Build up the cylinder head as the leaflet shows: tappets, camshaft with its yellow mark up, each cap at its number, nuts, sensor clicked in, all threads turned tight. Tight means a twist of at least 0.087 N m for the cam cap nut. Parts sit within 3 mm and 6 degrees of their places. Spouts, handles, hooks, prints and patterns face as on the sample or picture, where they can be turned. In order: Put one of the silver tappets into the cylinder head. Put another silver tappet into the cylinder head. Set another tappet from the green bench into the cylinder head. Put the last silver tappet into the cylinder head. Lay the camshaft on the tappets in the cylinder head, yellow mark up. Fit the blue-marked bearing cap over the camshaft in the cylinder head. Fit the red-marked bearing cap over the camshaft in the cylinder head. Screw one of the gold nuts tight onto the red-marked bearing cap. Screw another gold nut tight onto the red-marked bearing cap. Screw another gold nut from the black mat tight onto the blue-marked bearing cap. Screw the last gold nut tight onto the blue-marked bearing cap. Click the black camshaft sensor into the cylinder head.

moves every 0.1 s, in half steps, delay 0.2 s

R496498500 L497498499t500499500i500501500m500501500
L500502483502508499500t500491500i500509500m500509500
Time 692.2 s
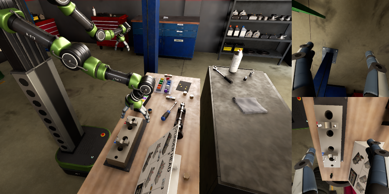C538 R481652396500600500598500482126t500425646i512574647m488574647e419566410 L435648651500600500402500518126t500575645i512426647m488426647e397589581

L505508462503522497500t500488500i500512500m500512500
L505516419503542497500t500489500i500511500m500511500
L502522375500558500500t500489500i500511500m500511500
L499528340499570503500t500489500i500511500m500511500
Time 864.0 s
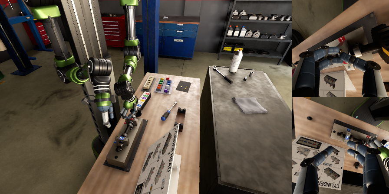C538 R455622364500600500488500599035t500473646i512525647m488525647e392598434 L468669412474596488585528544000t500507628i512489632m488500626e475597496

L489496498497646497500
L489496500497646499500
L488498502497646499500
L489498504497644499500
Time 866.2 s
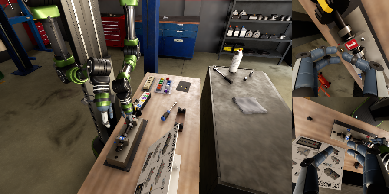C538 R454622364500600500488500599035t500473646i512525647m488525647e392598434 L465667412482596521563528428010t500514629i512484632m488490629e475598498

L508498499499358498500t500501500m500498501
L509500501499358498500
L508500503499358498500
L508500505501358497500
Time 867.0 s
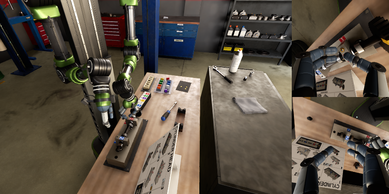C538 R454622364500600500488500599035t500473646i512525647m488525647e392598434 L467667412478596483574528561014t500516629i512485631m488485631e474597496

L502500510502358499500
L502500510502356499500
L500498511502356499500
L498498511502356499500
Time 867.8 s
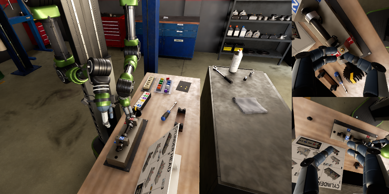C538 R454622364500600500488500599035t500473646i512525647m488525647e392598434 L468667413516597480439526575014t500516629i512485631m488485631e475598497

L493500505511358534500
L493500505504360533500
L493502505501378525500
L495506504498402518500
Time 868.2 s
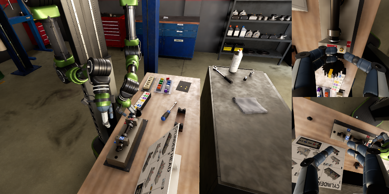C538 R454622364500600500488500599035t500473646i512525647m488525647e392598434 L467667414507600499400507501014t500516629i512485631m488485631e476598500

L496508501499438509500
L498510501
L498508501
L499506503
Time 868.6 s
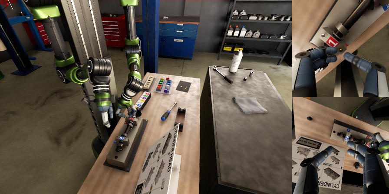C538 R454622365500600500488500599035t500473646i512525647m488525647e392598434 L466668414500600500408500461014t500516629i512485631m488485631e476598506

hold
hold
hold
Lt500496500i500505500m500504500
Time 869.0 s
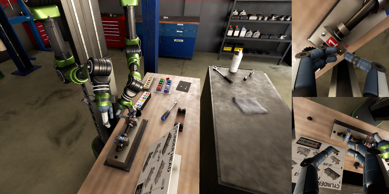C538 R454622364500600500488500599035t500473646i512525647m488525647e392598434 L466669415500600500409500458014t500516629i512485631m488485631e476598507

L500500500498502501500t500495500m500505500
Li500505500m500505500
L500500500500504500500t500495500i500505500m500505500
L499500503500504500500t500495500i500505500m500505500
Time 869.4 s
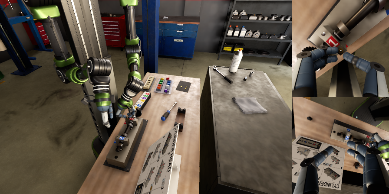C538 R454622364500600500488500599035t500473646i512525647m488525647e392598434 L466669415500600500409500458007t500513629i512489631m488489631e476598507

L499500503499508498500t500495500i500501499m500505500
L499500503501528497500t500500499i500502499m500500499
L501500502502554493500t500494495i500508495m500504497
L503500503501590485500t500487489i500514491m500509493
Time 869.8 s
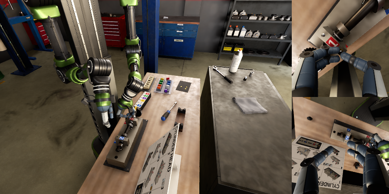C538 R454622364500600500488500599035t500473646i512525647m488525647e392598434 L466669414500600500408500461000t500508630i512490632m488494631e476598506

L503500501500618477500t500482485i500518488m500513491
L504498500495636470500t500484487i500517489m500509494
L504498500492644467500t500483486i500518488m500507495
L506498500487646473500t500483487i500519488m500506496
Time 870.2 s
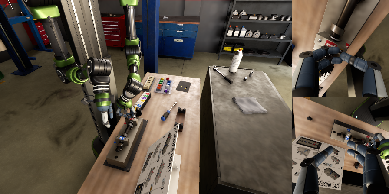C538 R454622364500600500488500599035t500473646i512525647m488525647e392598434 L467670415509600498401509509000t500508628i512489632m488500626e476598499

L506498498486648480500i500520487
L507496495489648489500m500506496
L506496493494648496500
L503496492499648498500
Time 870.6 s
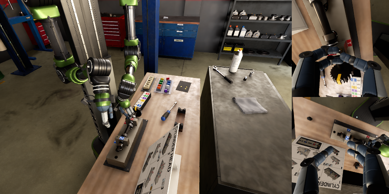C538 R454622364500600500488500599035t500473646i512525647m488525647e392598434 L468670414515597480439525575000t500507627i512489633m488501626e475598497

L503496490502648499500
L501496491502648499500
L498496490503650497500t500483488i500521485m500506496
L495496491509650490500
